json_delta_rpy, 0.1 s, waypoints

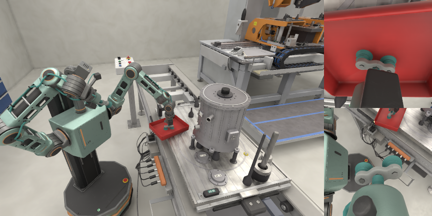R 385 -76 414, -1 66 -75, 99 13 11, 40. L 489 365 22, -1 -2 -100, -72 -70 2, 0. Camera 994 -561 830, -45 73 -51, 86 52 -1

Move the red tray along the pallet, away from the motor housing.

{"right": {"position": {"x": 0.5, "y": 0.3, "z": 0.7}}, "left": {"position": {"x": -5.1, "y": -4.2, "z": -8.8}, "rotation": {"roll": -1.2, "pitch": 1.0, "yaw": 0.9}}}
